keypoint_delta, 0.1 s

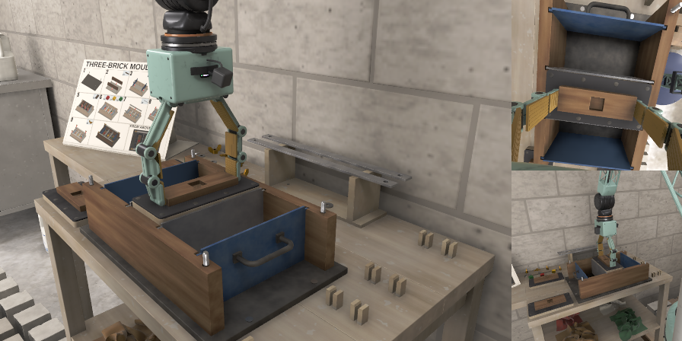R -110 311 754, -1 100 0, -76 0 -66, 149. Base. Camera 448, -1 35 94, 100 2 0

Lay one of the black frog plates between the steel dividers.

R500505500493500494507500506 B500500500
